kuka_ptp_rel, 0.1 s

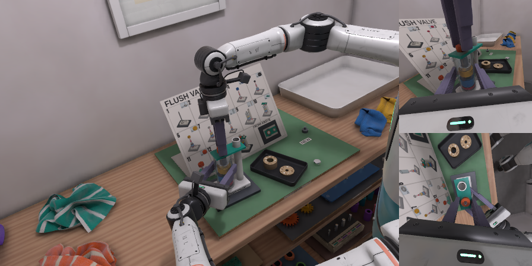R joints 99 8 -95 66 -80 90 -162, 532 -19 192, 0 0 -100, -64 77 0, 37. L joints 60 36 -87 76 -15 38 -106, 533 -17 115, 14 -97 -20, -99 -15 0, 56. Torso joints 355. Base. Camera 162 523 682, 53 -65 -55, -83 -54 -15

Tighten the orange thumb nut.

R: PTP_REL {A1 0.16, A2 -0.01, A3 -0.13, A4 0.05, A5 0.13, A6 -0.06, A7 -0.13}
R: GRIP(22.3)
L: GRIP(50.9)
